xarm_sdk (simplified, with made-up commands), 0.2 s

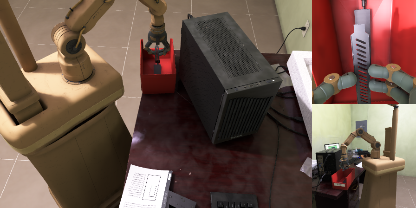R 406 -39 145, 0 0 -100, 77 -64 0, 12, tips 0 -15 108, 10 12 109, -10 11 109. Camera -209 -744 958, 41 48 -78, 75 -66 -1
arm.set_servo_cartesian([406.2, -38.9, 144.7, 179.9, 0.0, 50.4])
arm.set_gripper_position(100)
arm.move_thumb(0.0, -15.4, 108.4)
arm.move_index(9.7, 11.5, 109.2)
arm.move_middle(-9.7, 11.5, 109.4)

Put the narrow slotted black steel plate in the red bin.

arm.set_servo_cartesian([406.4, -39.4, 114.3, 180.0, 0.0, 50.3])
arm.set_gripper_position(0)
arm.move_thumb(0.0, -9.9, 105.5)
arm.move_index(9.7, 6.8, 106.9)
arm.move_middle(-9.7, 7.4, 107.3)
